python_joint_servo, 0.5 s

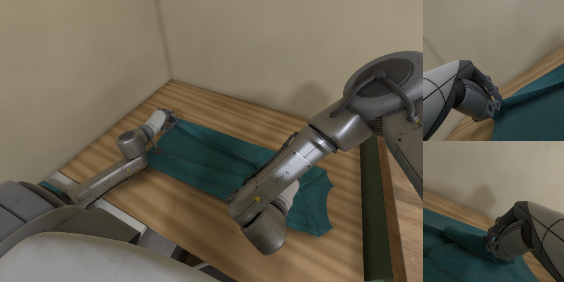R joints 100 5 -121 121 -143 112 -11, 485 -32 58, 58 0 -82, 79 -26 56, 0, tips 18 47 133, 26 60 136, 6 59 135, -11 53 132. L joints -11 45 -10 107 -28 -17 71, 582 441 42, 67 0 -74, -74 0 -67, 0, tips 18 -49 131, 25 -61 135, 6 -59 134, -11 -56 131. Torso joints 699. Base. Head 26 49. Camera 124 36 595, 59 28 -75, 43 -90 0
right.servo_j([1.746, 0.091, -2.115, 2.119, -2.500, 1.963, -0.189])
right.gripper.move(0.000)
right.move_thumb(0.018, 0.047, 0.133)
right.move_index(0.026, 0.060, 0.136)
right.move_middle(0.006, 0.059, 0.135)
right.move_ring(-0.011, 0.053, 0.132)
left.servo_j([-0.193, 0.785, -0.178, 1.873, -0.494, -0.295, 1.244])
left.gripper.move(0.000)
left.move_thumb(0.018, -0.049, 0.131)
left.move_index(0.025, -0.061, 0.135)
left.move_middle(0.006, -0.059, 0.134)
left.move_ring(-0.011, -0.056, 0.131)
torso.move(0.699)
base.move(0.000, 0.000, 0.000)
head.move(0.449, 0.851)

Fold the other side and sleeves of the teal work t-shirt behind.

right.servo_j([1.756, 0.139, -2.082, 2.150, -2.520, 1.955, -0.244])
right.move_thumb(0.019, 0.064, 0.126)
right.move_index(0.023, 0.047, 0.130)
right.move_middle(0.006, 0.053, 0.133)
right.move_ring(-0.011, 0.054, 0.132)
left.servo_j([-0.192, 0.790, -0.179, 1.874, -0.490, -0.298, 1.246])
left.move_thumb(0.018, -0.060, 0.126)
left.move_index(0.023, -0.050, 0.131)
left.move_middle(0.006, -0.055, 0.133)
